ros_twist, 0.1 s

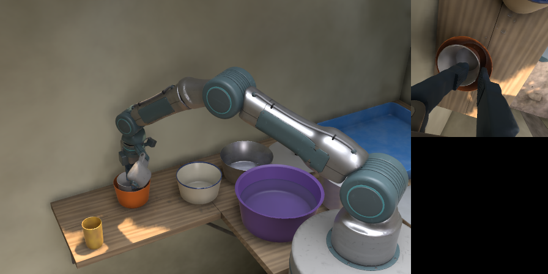R 339 672 894, 7 5 -100, -79 -61 -9, 23. Base. Camera -962 225 1906, 84 14 -52, 16 -99 0

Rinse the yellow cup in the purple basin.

twist: {linear: {x: -0.134, y: 0.032, z: 0.076}, angular: {x: 0.02, y: 0.00, z: -0.09}}
gripper: {position: 0.023}
cmd_vel: {linear: {x: 0.000, y: 0.000}, angular: {z: 0.00}}
